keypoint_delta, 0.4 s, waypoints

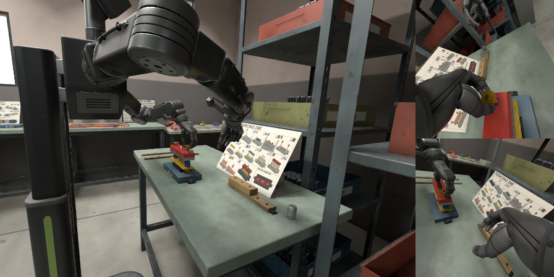R 57 142 689, -33 93 17, 44 0 90, 40, tips 12 13 105, 20 65 106, 5 66 106, -8 34 55, -17 33 50. L -86 204 927, -1 100 -1, -87 -1 50, 25, tips 12 -19 105, 20 -58 106, 5 -57 105, -8 -36 47, -18 -35 43. Base. Camera 372, 1 18 98, 100 -4 0

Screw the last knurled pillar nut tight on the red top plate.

R500500500498500496502500504t500499500l500500500 L500505500513500493488500507t501489498i499506499m501505498r500500500l500500500 B500500500
